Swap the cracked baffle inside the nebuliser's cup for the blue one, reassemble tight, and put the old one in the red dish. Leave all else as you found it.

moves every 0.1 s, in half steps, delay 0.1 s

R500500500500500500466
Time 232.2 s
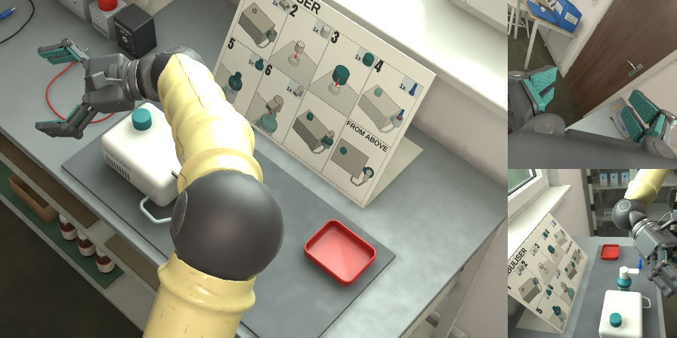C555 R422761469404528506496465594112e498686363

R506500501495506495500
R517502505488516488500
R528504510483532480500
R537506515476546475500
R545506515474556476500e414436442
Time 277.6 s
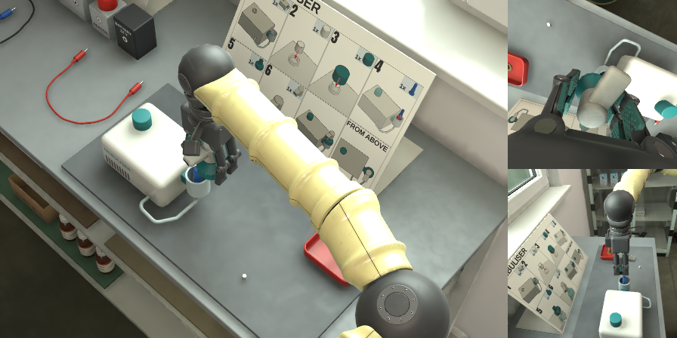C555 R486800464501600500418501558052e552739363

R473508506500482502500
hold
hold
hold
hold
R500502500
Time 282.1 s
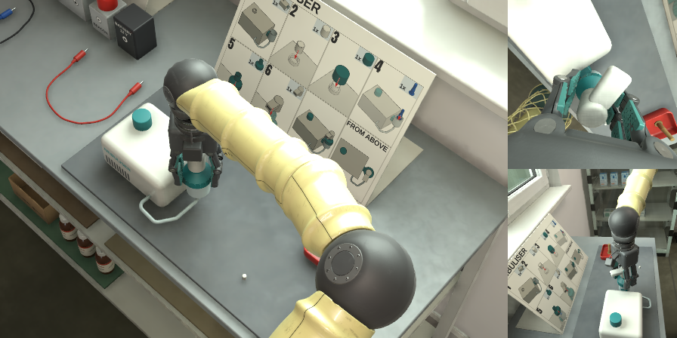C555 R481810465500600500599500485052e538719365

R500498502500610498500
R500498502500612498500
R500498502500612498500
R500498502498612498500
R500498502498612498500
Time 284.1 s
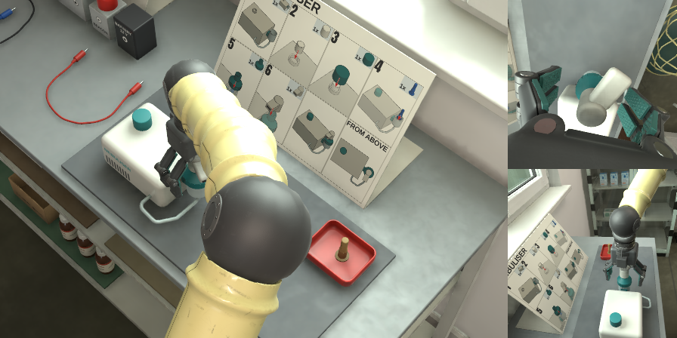C555 R481810465500600500427500432102e506691365

R506500489500398500500
R503500491500392500500
R499500496500390500500
R500502500500390500500
R500502500500390502500
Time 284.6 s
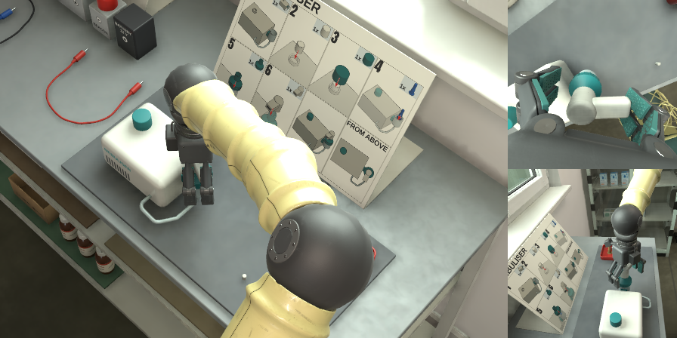C555 R482809463500600500505500400102e523701363

R500500498498392502500
R500500500500392500500e539542502
R500502500500390500500
R498500500500390500500
R500500500500390500500
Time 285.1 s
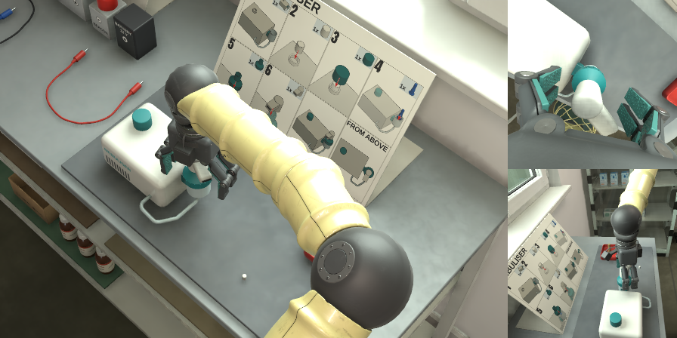C555 R482810463500600500593500464102e536714363

R500502500500392500500
R500502500500394500500
R500500500500396500500
R498500500498396500500
R498500498498396500500
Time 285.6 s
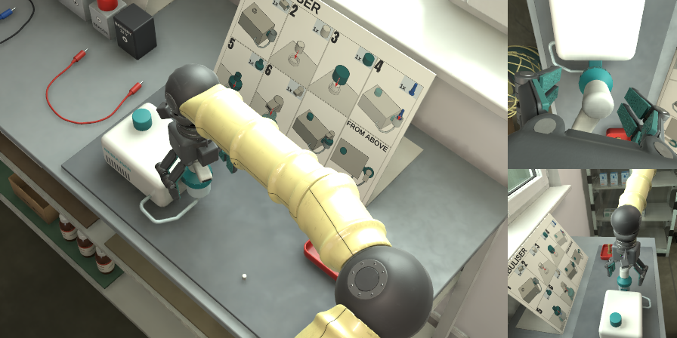C555 R482810463500600500580500559102e544726363

R500500500500394502500
R500502500500394502500
R500502500500396500500
R498500500500396500500
R498500500500396500500
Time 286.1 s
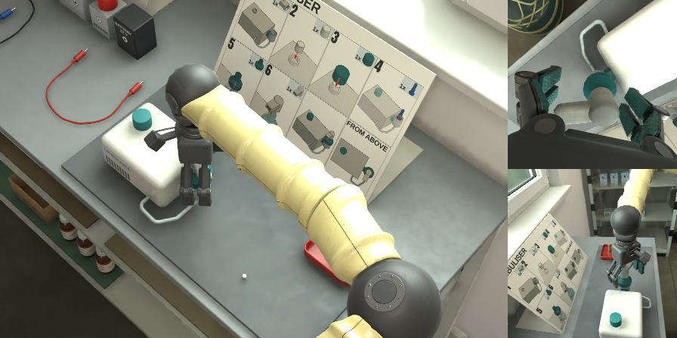C555 R482810463500600500494500600102e549736364

R500500500500396500500
R498500500500396500500
R498500500500396500500
R497500507500398500500
R496502513498400500500
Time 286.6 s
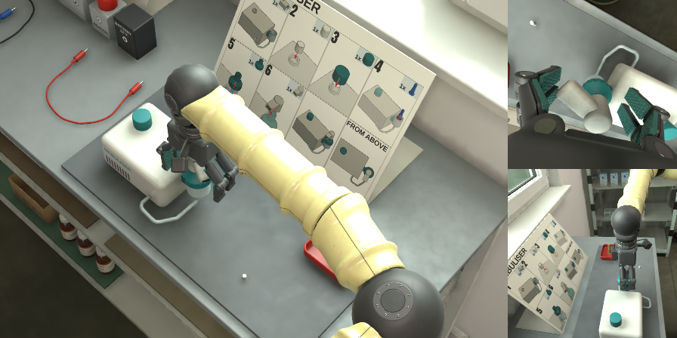C555 R482810463500600500414500550102e551743365

R494500513500412500500
R495500509500432500500
R497498505500460500500
R498500502500484500500
hold
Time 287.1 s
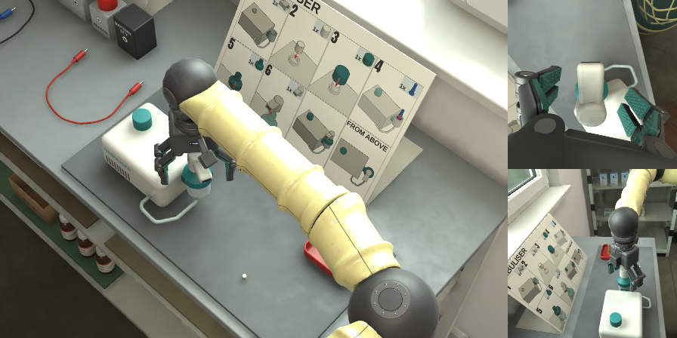C555 R481810465500600500400500490102e551748368

hold
R500500500500500500464
hold
R500500500500500500460
R500500500500500500460
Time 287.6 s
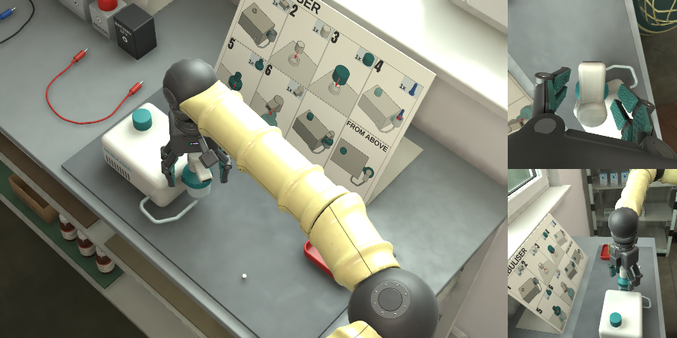C555 R481810466500600500401500490068e551748368

R500500500500500500460
R500500500500500500460
R500500500500504500490
R500500500500524500490
R500500500500546500490
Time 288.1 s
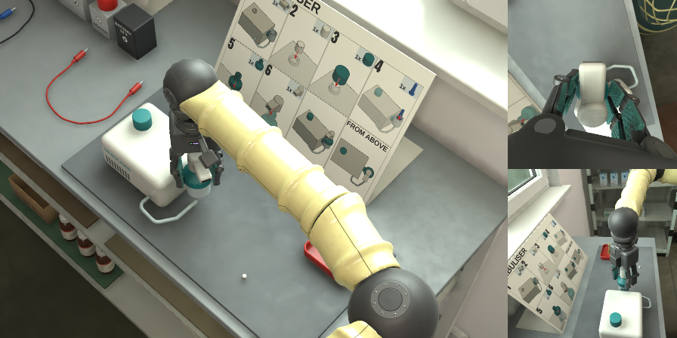C555 R481810466500600500400500493052e551748368

R500500500500572500500
R500500500500592500500
R500500500500602498500e495480497
R500500500500602498500
R500500500500602500500
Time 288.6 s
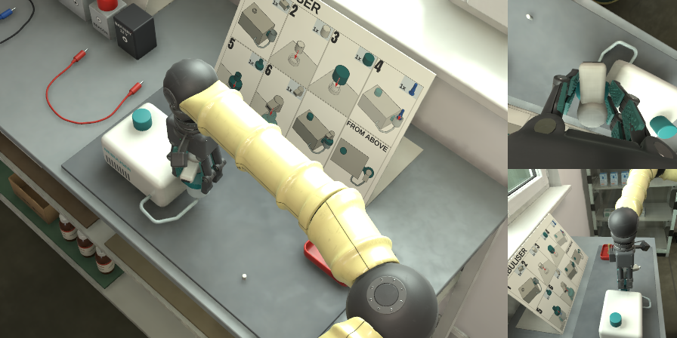C555 R481810466500600500424500565052e550744368

R500500500500602498500
R500500500500602498500
R502500500500606498500
R502500500500608498500
R502500498500608498500
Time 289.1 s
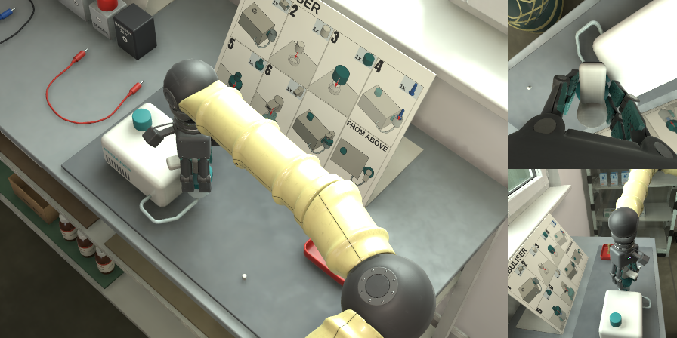C555 R481810466500600500511500599052e547736367

R502498498498606498500
R502498498498606498500
R500498498500606498500
R500498498500606498500
R502498498500606500500
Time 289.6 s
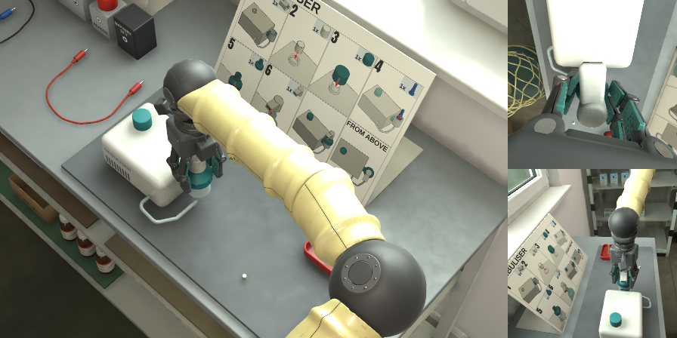C555 R481810466500600500590500544052e542727366

R502498498500606500500
R500498498498606498500
R500498498498610498500
R500498498500610500500
R500498498500612498500
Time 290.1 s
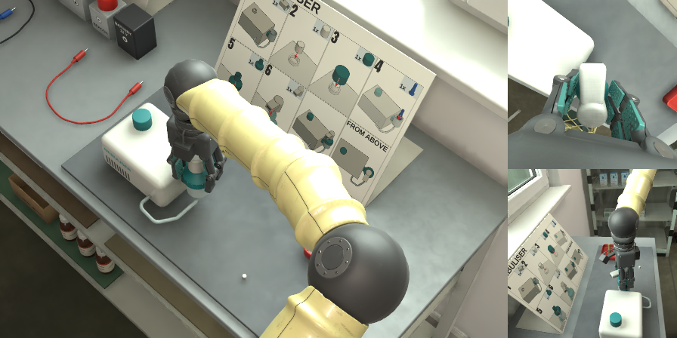C555 R481810466500600500585501447052e535716365

R500498500498610498500
R500498500500590500500
R500498500500566498540
R500496500498534498540
R500496500500512500540
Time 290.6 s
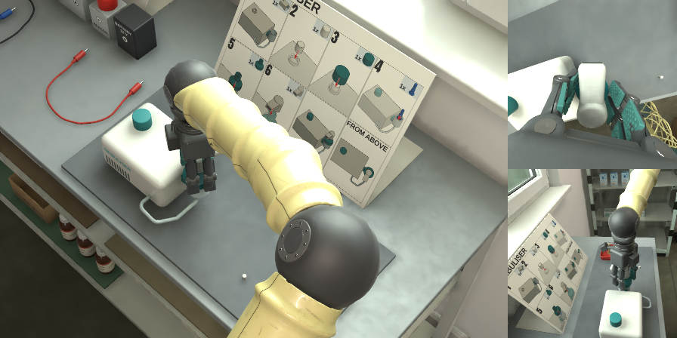C555 R481810465500600500520500402058e526705365

R500500500500502500534
hold
hold
R500500500500496500500
R504500499500478500500
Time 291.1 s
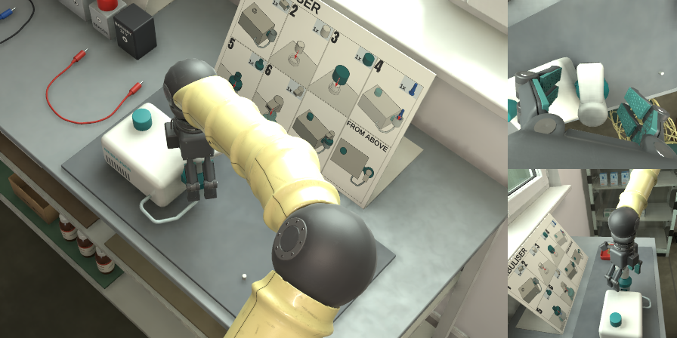C555 R481810466500600500518500402102e525704365

R507500503500454500500
R509500505500426500500
R513500506500404500500
R509502505500394500500
R504502501500390500500
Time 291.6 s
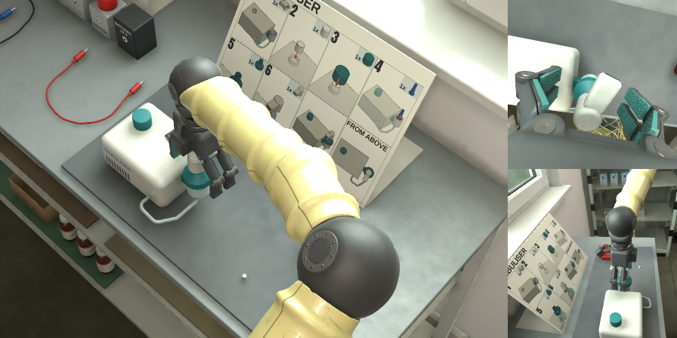C555 R484810467500600500573500432102e532712365

R500500500500390500500
R500500500500392500500
R500500500498394502500
R498500500498394502500
R498500500500394500500
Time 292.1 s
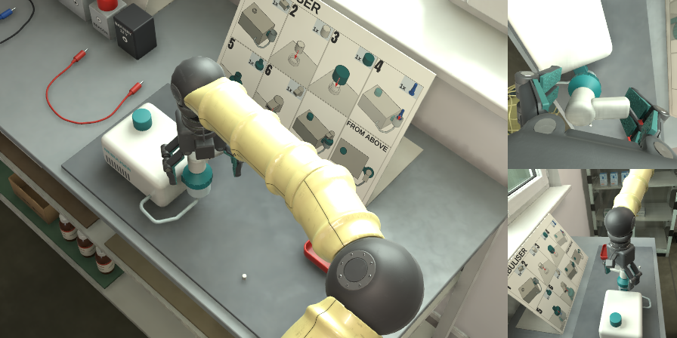C555 R484810467500600500596500527102e541724366

R500500500500398500500
R500502498500396500500
R500502500500396502500
R496500499500396502500
R491500497500394500500
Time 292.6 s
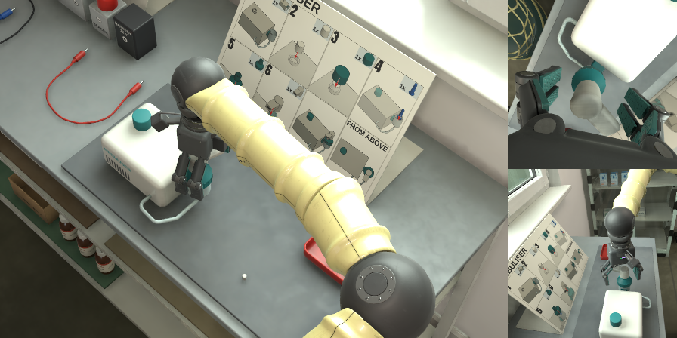C555 R484810467500600500531500595102e546734366

R487500494500396500500
R487500494500410500500
R491502495500434500500
R495500497500464500500
hold
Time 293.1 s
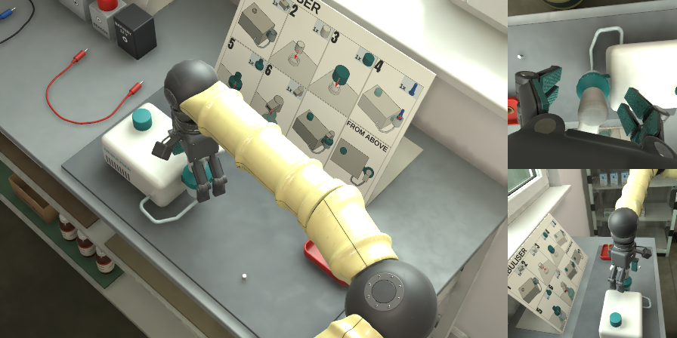C555 R482810466500600500456500590102e549741367

hold
R498500500500500500464
R498500502
hold
hold
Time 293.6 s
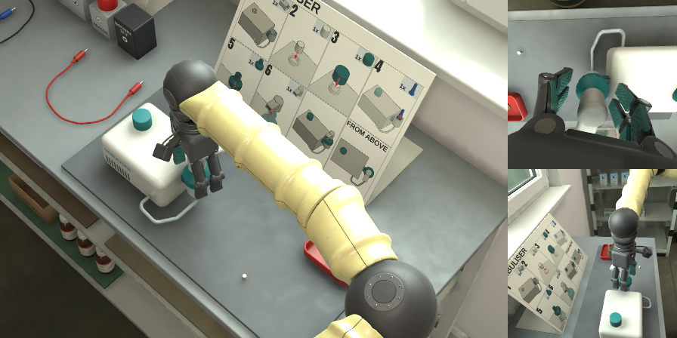C555 R481810466500600500451500587067e549741367

R500500500500500500460
R500500500500500500460
R498500500500500500460
R498500500500500500490
R500500500500504500490
R500500500500520500490
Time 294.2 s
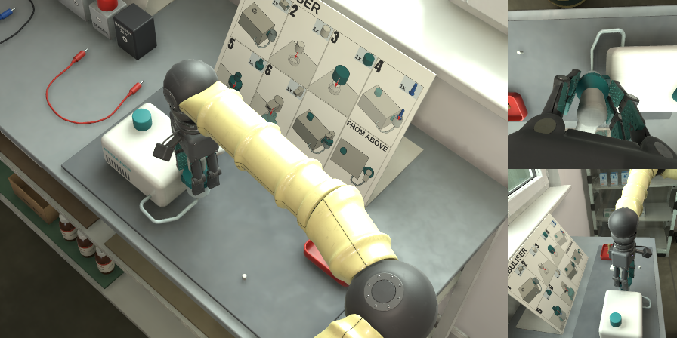C555 R481810466500600500451500587051e549741367

R500500500500542500500
R500500500500570500500
R500500500500592500500
R500500500500602498500
R500500500500604498500
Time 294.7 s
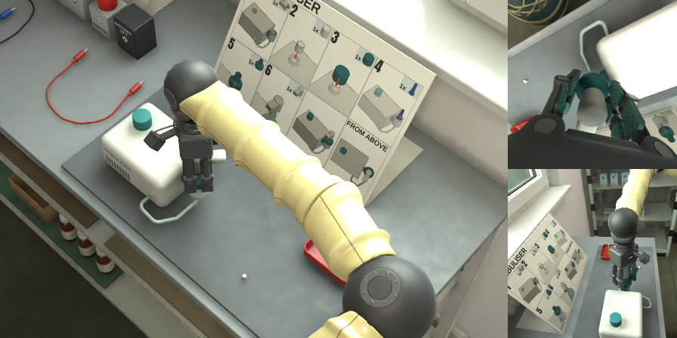C555 R481810466500600500499500600051e547737367

R500500500500604500500
R500500500500606500500
R500500500500604498500
R500500500500604498500
R500500500500604500500
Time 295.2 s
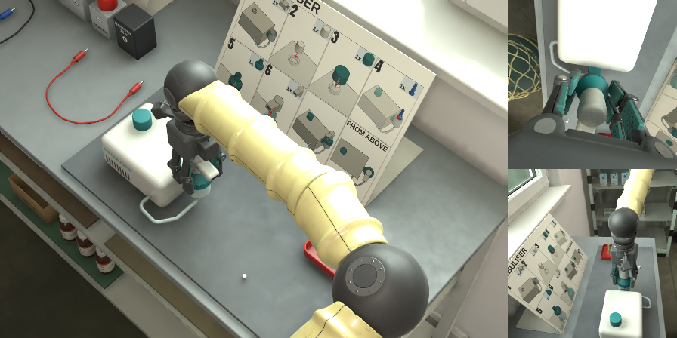C555 R481810466500600500583500556051e543728366

R500500500500606498500
R500500500500598498500
R500498500500586500500
R500498500500570498500
R500498500500554498500
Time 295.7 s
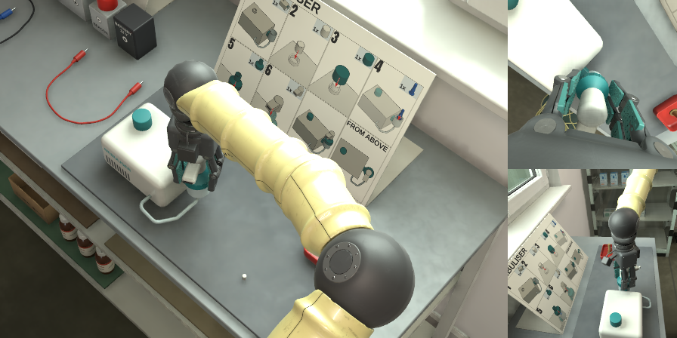C555 R481811465500600500595501468051e537718365

R500498500500546500500
R500498500500542498500
R500498500500536498500
R500498500500528500500
R500498500500518500500
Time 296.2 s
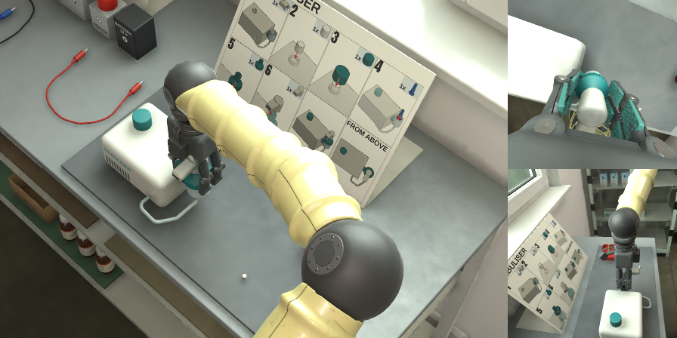C555 R481811465500600500573500431051e533713365

hold
R500500500500498500500
hold
hold
hold
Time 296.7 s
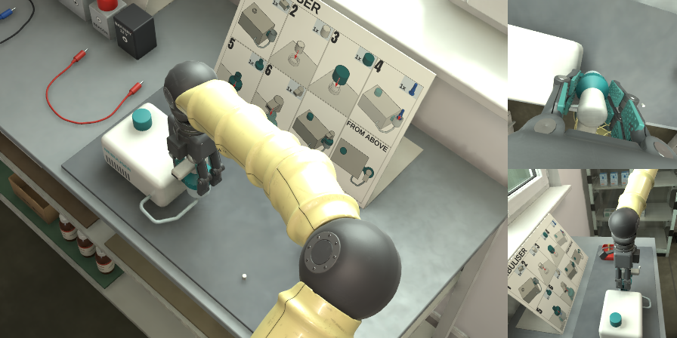C555 R481811465500600500569501428051e533712365

hold
R500500500500498500527
hold
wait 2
R500492500
R500472500
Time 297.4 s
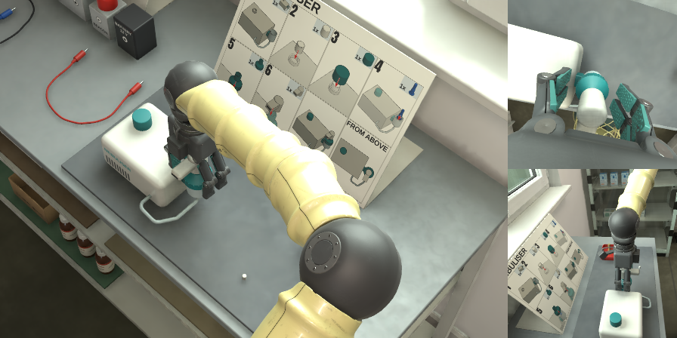C555 R481811465500600500570501428078e533712365

R498446498
R498416498
R497404494506496499500
R498412486514488498500
R498430474525482494500
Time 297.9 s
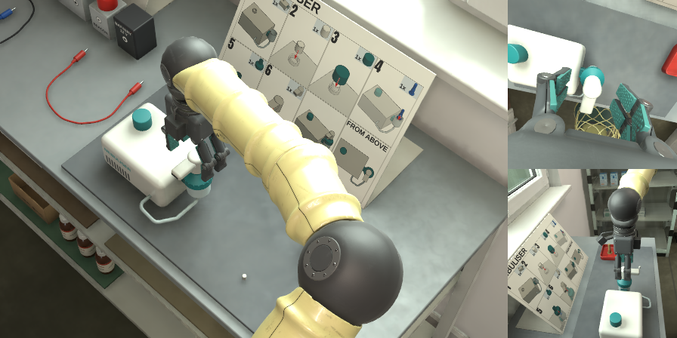C555 R481794465500600502570502429078e532706360

R498450462539474490500
R495462452548466484500
R494468446552462480500
R492472447551462476500
R492476447550466472500e507458402
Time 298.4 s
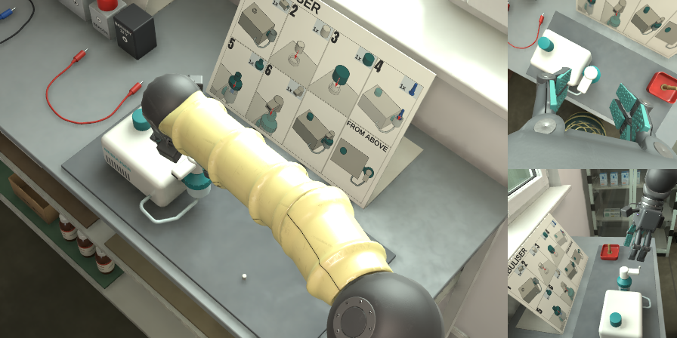C555 R480781454506592539587514454078e538693335

R492478451546470473500
R494480460537478478500
R496486474526486484500
R498494488513492490500
hold
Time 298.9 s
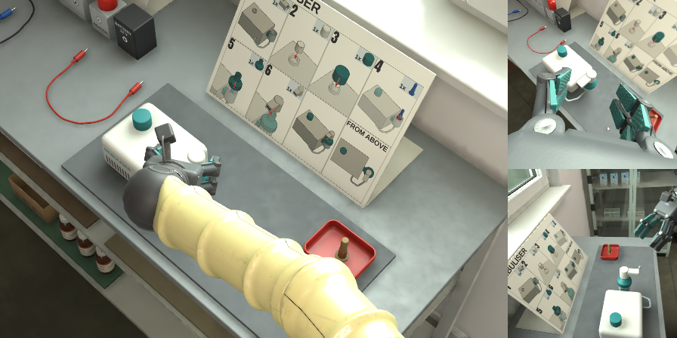C555 R478775443509568572598506481078e540686316

hold
hold
hold
hold
hold
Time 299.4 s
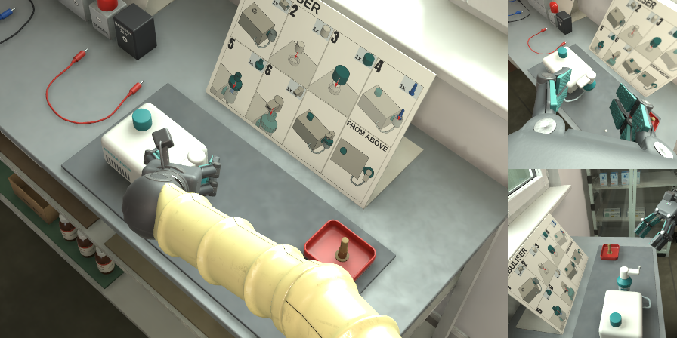C555 R478775442510567574598505483078e540686315

hold
hold
hold
hold
hold
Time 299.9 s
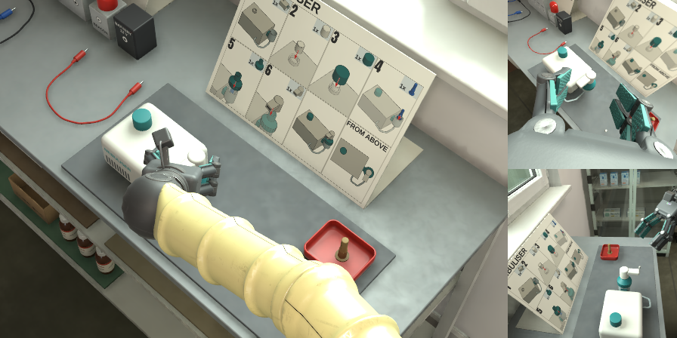C555 R478775442510567574598505483078e540686315

done
